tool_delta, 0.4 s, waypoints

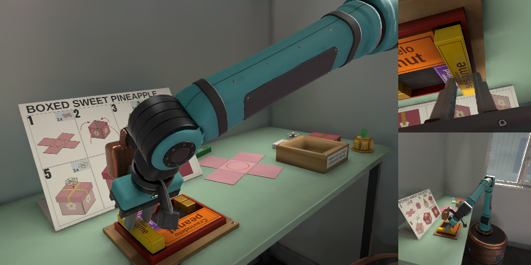R -130 279 458, -35 85 40, -76 0 -65, 25. Camera 335, -1 24 97, 100 5 0

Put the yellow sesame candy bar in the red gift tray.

R507500511500500500496
